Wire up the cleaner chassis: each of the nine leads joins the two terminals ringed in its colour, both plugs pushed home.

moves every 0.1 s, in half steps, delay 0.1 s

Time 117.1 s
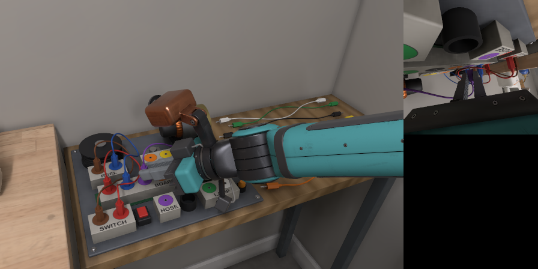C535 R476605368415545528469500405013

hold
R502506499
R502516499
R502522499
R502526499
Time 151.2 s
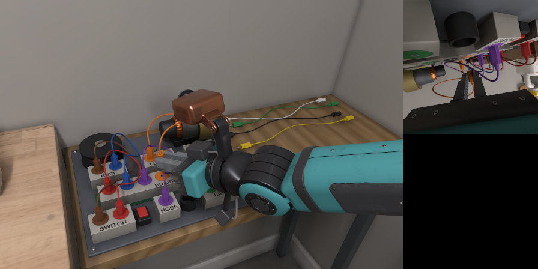C535 R484600372424532556441500419013

R502508499
hold
hold
hold
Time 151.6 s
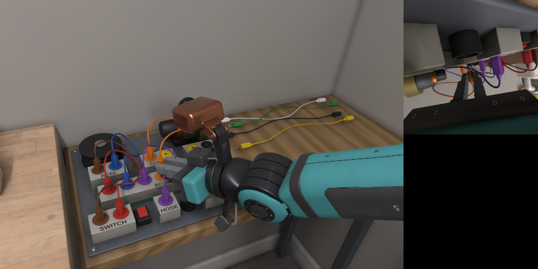C535 R484603371424532556441500419013

hold
R499498498499500498500
R499500498498500497500
R499504498
R499506498
R500510497
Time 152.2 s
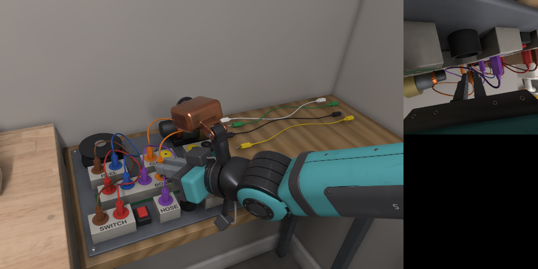C535 R484604371424534556441500419013

R500510497
R502508499
hold
hold
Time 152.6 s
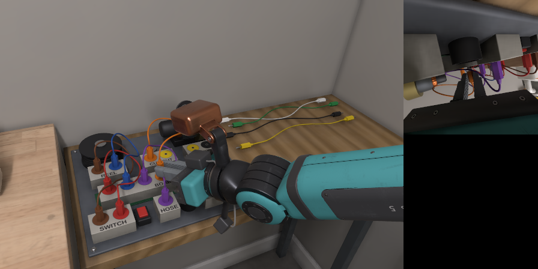C535 R484605371424534556441500419013

hold
R502506499
R502508499
hold
R502500499499500498510
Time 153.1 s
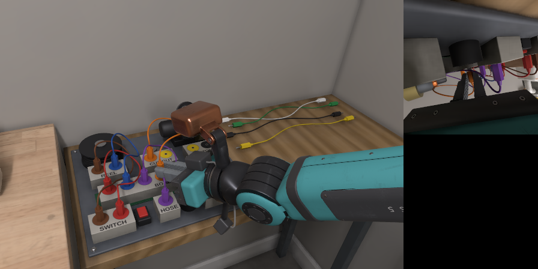C535 R484606371424533556441500419013

R500498500499500498507
R499498498
hold
R500498497499500498500
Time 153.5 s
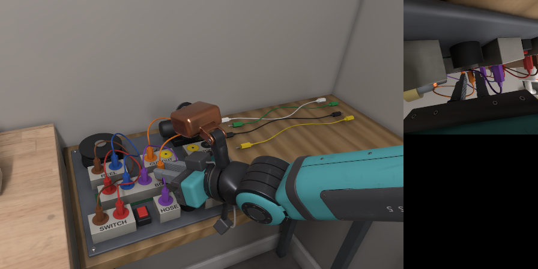C535 R484606372424534556441500419020

R502496499493500490500
R502496499488500484500
R502494499487500482500
R502496499490500485500
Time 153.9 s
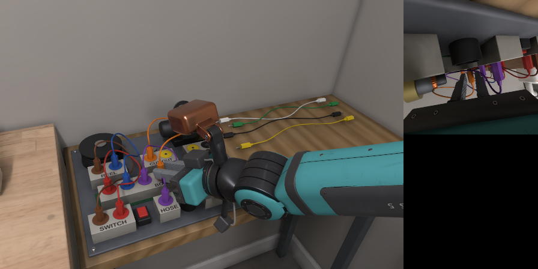C535 R484606371426539554441500419020

R500496500492500489500
R500498497493500490500
R502496499494500492500
hold
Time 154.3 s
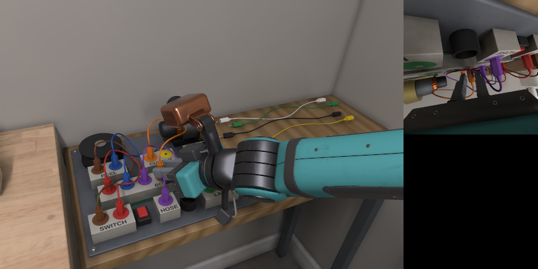C535 R484606372429548552441500419020

R503496500498500497500
hold
hold
hold
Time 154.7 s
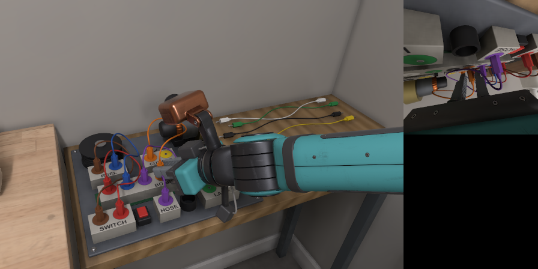C535 R484606372431551551441500419020

R500498497500500500481
hold
hold
hold
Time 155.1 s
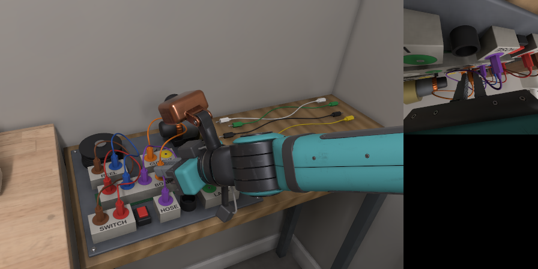C535 R484606372431551551441500419013

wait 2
R500506497
R502514499
R502524499
R500528500
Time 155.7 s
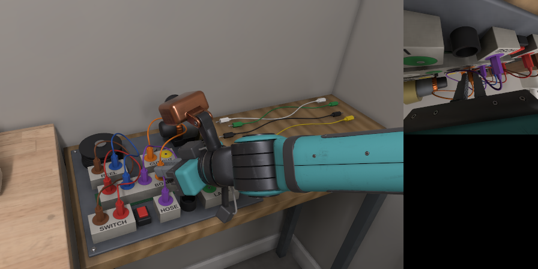C535 R484606372430551551441500419013

R500526500
hold
R500512500
R499504498
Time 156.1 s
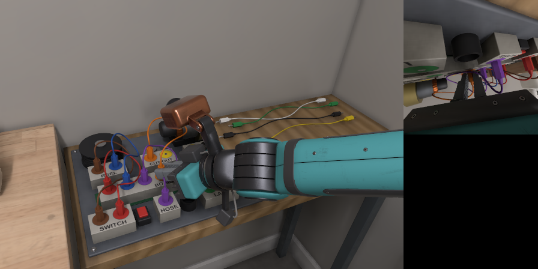C535 R484607372429549551441500419013

R499500498
R499496498
hold
hold
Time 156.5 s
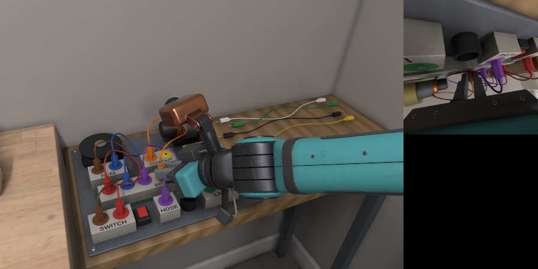C535 R484607372431551551441500419013

hold
R500496500
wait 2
R500496500501500502511
hold
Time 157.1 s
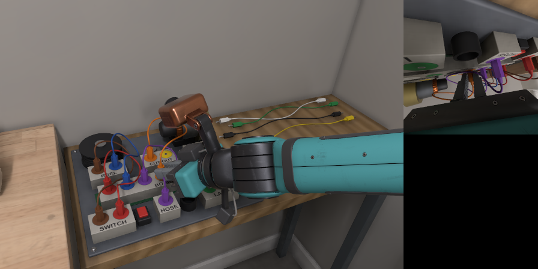C535 R484607372431551551441500419013

hold
hold
R503496498
R510488490499500498500
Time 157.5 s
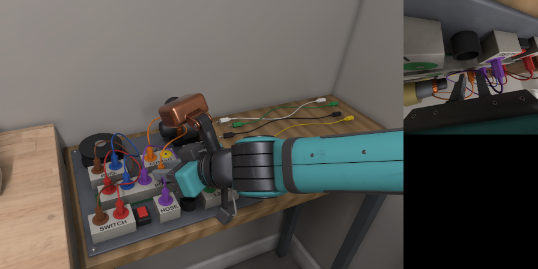C535 R484607372430551551441500419024

R518480484
R523474481
R521478485498500497500
R513486491
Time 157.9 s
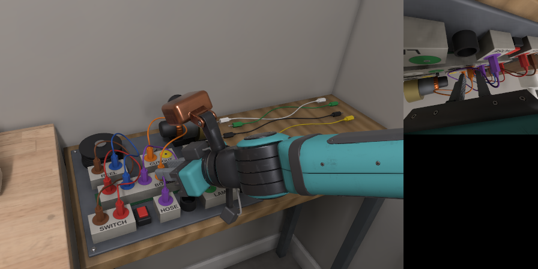C535 R486605370431551551441500419024

R508492497498502497500
hold
hold
hold
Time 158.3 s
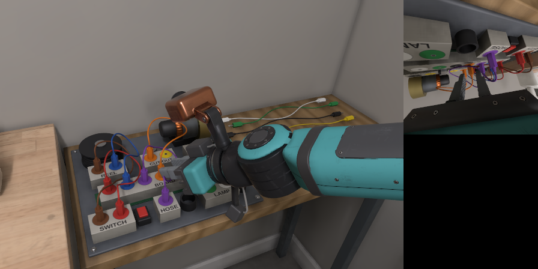C535 R488603369432553550441500420024

R500498497
hold
hold
hold
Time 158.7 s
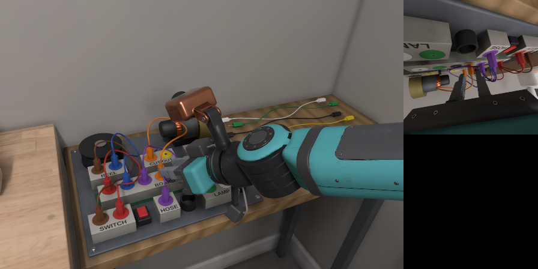C535 R488603369432553550440500420024

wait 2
R502496496499500498500
R507494495498500497500
R508492494497500495500
R510490493495500493500
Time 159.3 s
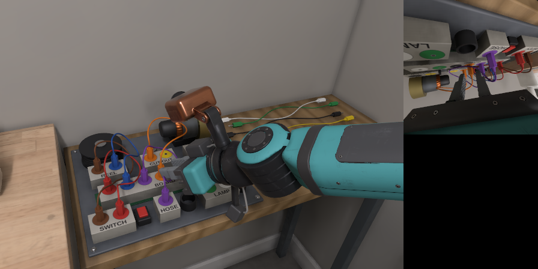C535 R488603369432554550440500420024

R509488491494502492500
R513486491493502490500
R522478487490504485500
R533474484482506478500
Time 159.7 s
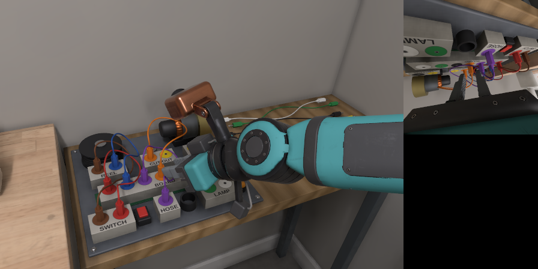C535 R490601367435559549440500420024

R543476499474518470500
R551484520468532462500
R556492544461546459500
R562494556457554460500
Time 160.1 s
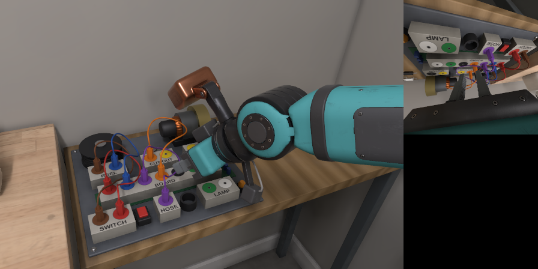C535 R497598368454577544431499428024

R564494562453560465500
R564496565451562469500
R562498566450562474500
R561500569448562478500
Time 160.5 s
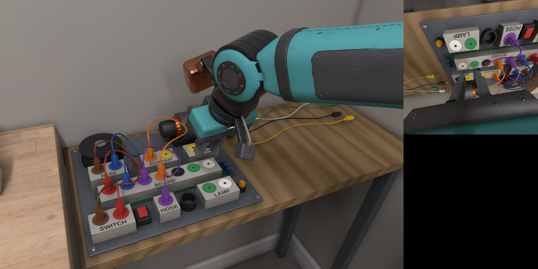C535 R508597379485594529410499457024

R562500566447562484500
R559500566449564490500
R558500564450566496500
R556502561451568500500
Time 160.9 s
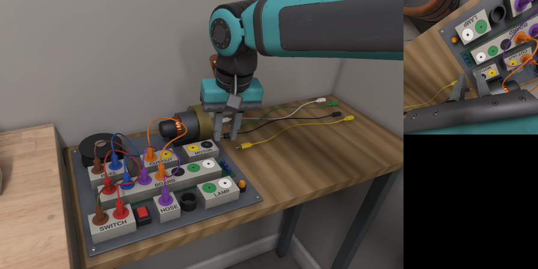C535 R518597390499600505401500489024

R553504558453570506500
R549506556458572510500
R546506551468574513500
R540508545473576514500
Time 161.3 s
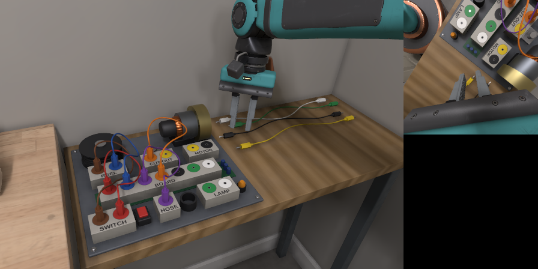C535 R527598400492597478405500532024

R534510537480578514500
R529516534485580513500
R525520529491574511500
R522526524493566510500
